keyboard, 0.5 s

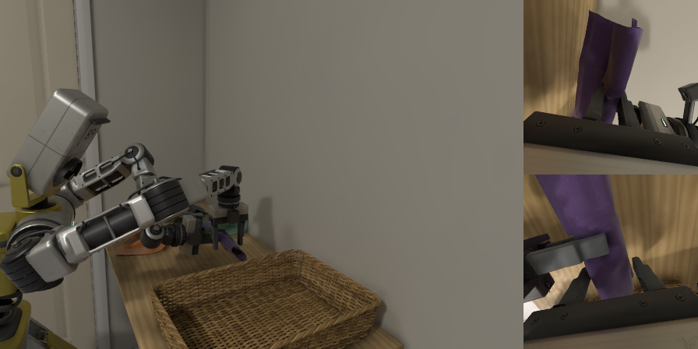R -87 430 999, 0 100 0, 88 0 48, 70. L -116 419 1039, 87 14 48, 13 -99 7, 22. Base. Camera 532, 1 21 98, 100 -4 0

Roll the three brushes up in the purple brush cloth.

R> a1 r1 s1 x8 L> x3
